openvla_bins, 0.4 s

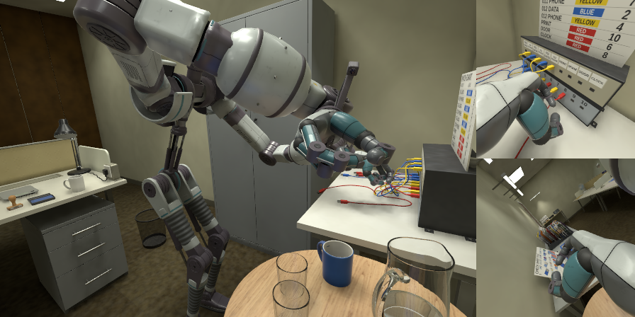R 170 9 300, 36 52 -77, -93 15 -33, 7, tips 24 39 133, 26 78 135, 9 54 93. L 577 103 918, 30 87 -40, -92 15 -36, 7, tips 24 -39 133, 26 -78 135, 8 -55 93. Base. Camera 1251, -7 -97 -24

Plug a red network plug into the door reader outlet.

128 128 128 128 128 128 15 128 128 128 128 128 128 128 128 128 111 131 124 130 208 146 14 128 128 128 128 128 128 128 128 128 128 128 128
